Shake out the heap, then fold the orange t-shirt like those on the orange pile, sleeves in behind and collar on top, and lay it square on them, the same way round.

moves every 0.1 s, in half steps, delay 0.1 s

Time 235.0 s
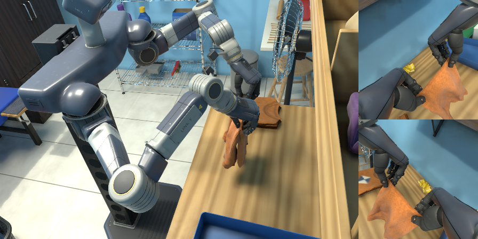C541 R532660427498598519599499516003t516535625i519554627m503551626r487547622l473549609e458638356 L539660456490598486417500556002t516465625i521448626m504448626r487453622l473451609e513623556

B499556512
B499559513
B500561513
B500560513
B499557513
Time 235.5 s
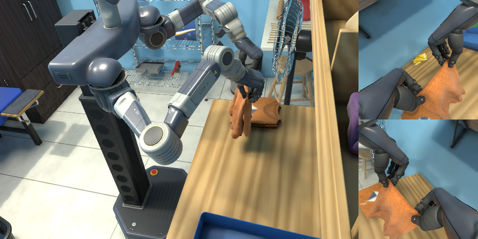C541 R543660465497598518598499521003t516535625i519554627m503551626r487547622l473549609e472638388 L548660494490598484415500552002t516465625i521448626m504448626r487453622l473451609e517623590

B499552512
B500545510
B500535507
B500524505
B500512503
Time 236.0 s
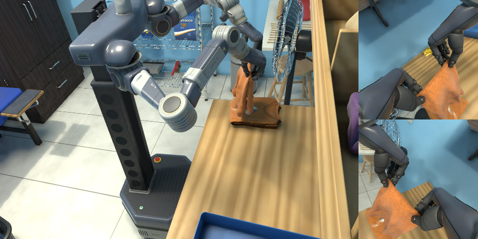C541 R550660495496598518597500524003t516535625i519554627m503551626r487547622l473549609e483638417 L554660525491598484413500549002t516465625i521448626m504448626r487453622l473451609e520623620

L497498493
hold
hold
hold
hold
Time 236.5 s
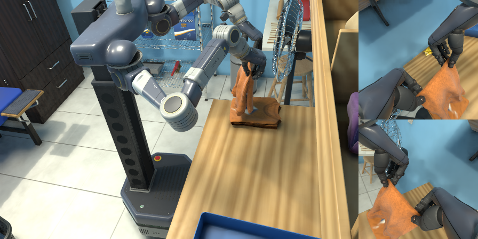C541 R550660495496598519597499525003t516535625i519554627m503551626r487547622l473549609e484638420 L554660525491598484413500549002t516465625i521448626m504448626r487453622l473451609e520623623

hold
hold
hold
R497498499 L497498499
hold
